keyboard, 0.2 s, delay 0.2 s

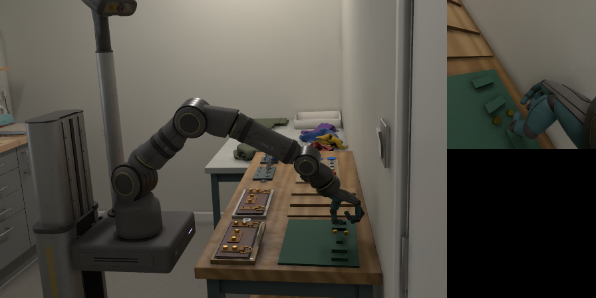R 300 513 1287, 0 100 0, 100 0 8, 10, tips 14 24 90, 15 55 91, 5 37 62. Base. Camera 546, -1 22 98, 100 6 0

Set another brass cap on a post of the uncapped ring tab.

> a1 w1 x1
